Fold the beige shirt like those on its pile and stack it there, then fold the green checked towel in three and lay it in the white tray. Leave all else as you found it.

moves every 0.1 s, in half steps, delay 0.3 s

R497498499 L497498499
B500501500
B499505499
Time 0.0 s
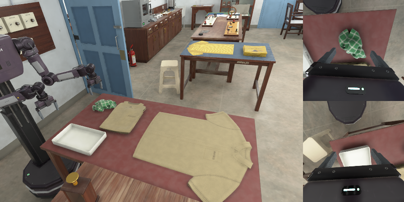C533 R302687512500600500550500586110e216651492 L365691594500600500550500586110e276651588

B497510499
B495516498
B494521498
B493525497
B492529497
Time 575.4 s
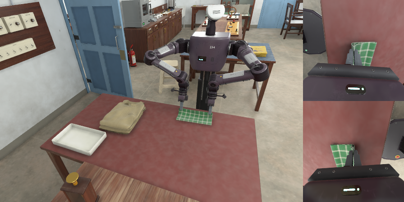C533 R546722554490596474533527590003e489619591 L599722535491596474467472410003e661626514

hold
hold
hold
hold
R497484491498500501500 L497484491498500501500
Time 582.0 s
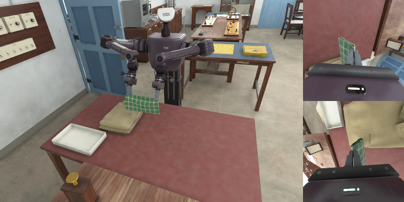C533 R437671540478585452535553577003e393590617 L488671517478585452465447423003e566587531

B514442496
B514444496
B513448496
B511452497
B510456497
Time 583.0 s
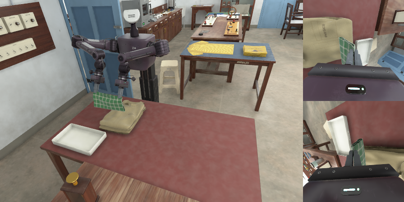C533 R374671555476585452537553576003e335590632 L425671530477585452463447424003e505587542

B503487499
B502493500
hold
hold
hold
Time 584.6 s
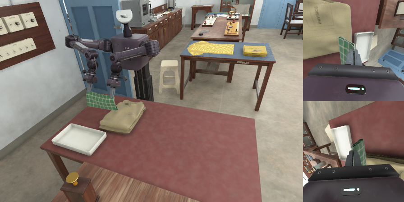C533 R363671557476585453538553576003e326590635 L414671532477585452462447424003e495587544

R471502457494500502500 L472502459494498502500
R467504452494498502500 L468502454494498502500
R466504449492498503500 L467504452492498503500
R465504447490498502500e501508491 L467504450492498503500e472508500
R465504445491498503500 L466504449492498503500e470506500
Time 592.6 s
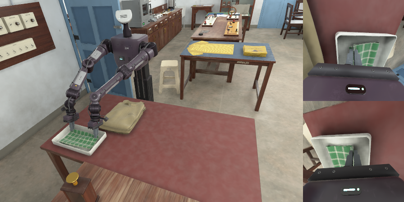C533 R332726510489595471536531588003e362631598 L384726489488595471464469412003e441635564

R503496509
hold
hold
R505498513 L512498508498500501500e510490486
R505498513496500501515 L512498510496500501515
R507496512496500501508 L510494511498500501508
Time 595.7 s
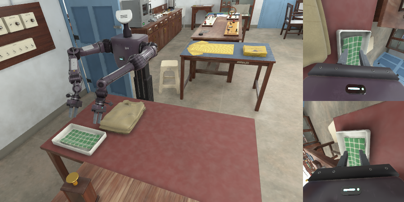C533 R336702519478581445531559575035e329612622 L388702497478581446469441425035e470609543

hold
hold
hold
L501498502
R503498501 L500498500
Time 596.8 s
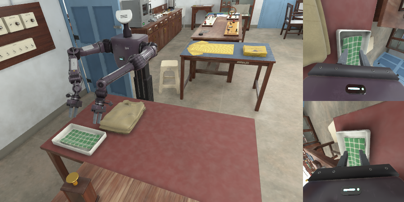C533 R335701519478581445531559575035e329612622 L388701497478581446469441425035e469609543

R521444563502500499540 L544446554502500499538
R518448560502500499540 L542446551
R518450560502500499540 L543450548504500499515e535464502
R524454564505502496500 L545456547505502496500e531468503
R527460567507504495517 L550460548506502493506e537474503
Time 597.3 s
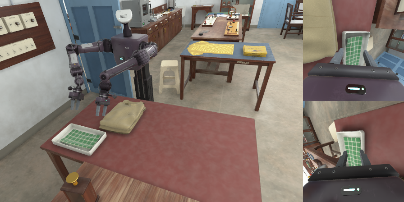C533 R339689533478581446531558575053e322605635 L397689509477581446469442425078e481599541

R529462568507502495500 L552462549507502495500e537478503
R531464567507502495516 L552462549507502495506e538478505
R531462567509504495500 L552464549509502495500e537478508
R530464570509504495506 L550464548506504493506e535466513
R529464568507504495500 L550462548506504493500e531450521
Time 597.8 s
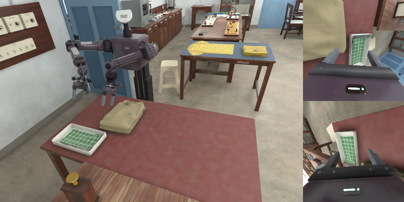C533 R346676552480585451535553577098e319600646 L411676524479585451465447423098e492590543

R529462568507504495506e501476525 L552462549509502495506e534452524
R530462570509504495500e505464526 L552464549509502495500e538462522
R530466564509502495500e507462525 L549466546507502495500e535460525
R519480540506502498500e506476515 L529480528e520472518
L510492509
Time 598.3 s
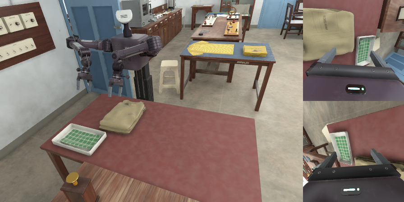C533 R354666571483589457540546579110e319594655 L424666537482589458460454421110e503579548

R500500500 L500500500501500497500
hold
hold
hold
hold
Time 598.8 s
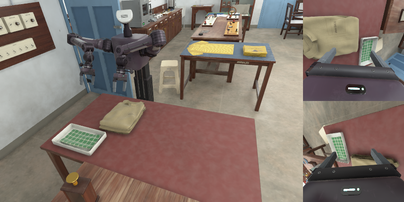C533 R356664576483590459541544580110e319591657 L428664540484590459459456420110e505575551

R503496503 L503498503
R503496503 L503498503
hold
hold
hold
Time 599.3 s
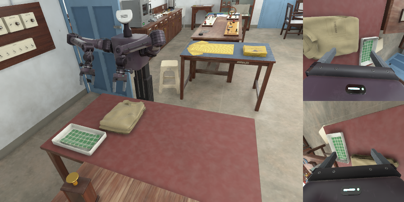C533 R356664576483590459541544580110e320591658 L428664541484590459459456420110e505575551

hold
hold
hold
hold
hold
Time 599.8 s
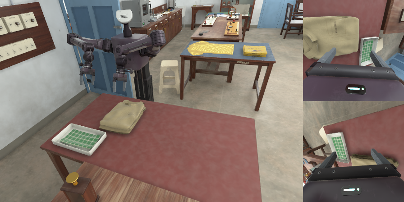C533 R356664576483590459541544580110e320591658 L428664541484590459459456420110e506575551

hold
hold
hold
hold
hold
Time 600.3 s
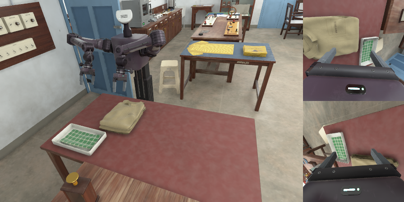C533 R356664576483590459541544580110e320591658 L428664541484590459459456420110e506575551

done
